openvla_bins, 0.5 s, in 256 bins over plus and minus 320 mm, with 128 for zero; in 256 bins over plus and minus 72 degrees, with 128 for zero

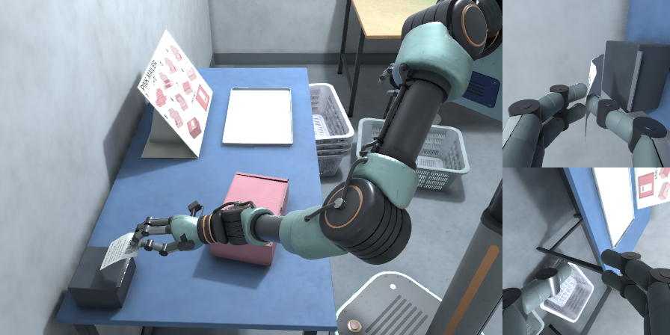R 436 -259 1348, -66 27 70, -58 -77 -26, 30, tips 0 -24 146, 12 23 147, -12 23 147. L -239 158 912, -94 19 27, 32 74 59, 0, tips 0 8 145, 12 -7 146, -12 -7 147. Base. Camera 877, -2 -76 -65

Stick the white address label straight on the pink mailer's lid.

128 128 128 128 128 128 60 128 128 128 128 128 128 128 128 128 166 110 146 128 134 130 1 128 128 128 128 128 128 128 128 128 128 128 128
